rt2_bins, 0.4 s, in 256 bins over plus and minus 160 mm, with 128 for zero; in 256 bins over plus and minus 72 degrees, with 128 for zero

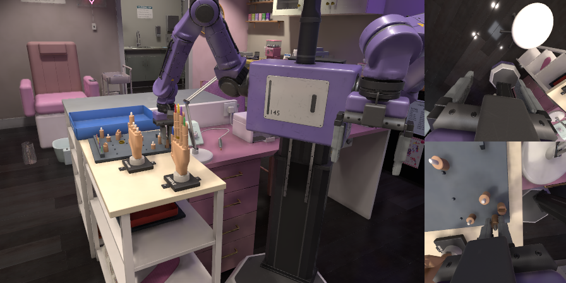R 200 -470 44, 0 0 -100, -86 51 0, 16. L 504 248 244, 0 0 -100, 0 -100 0, 94. Base. Camera 1115 268 475, -81 -47 -35, -51 86 2

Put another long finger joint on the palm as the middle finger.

0 138 128 165 128 128 128 255 128 128 128 128 128 128 0 128 128 128
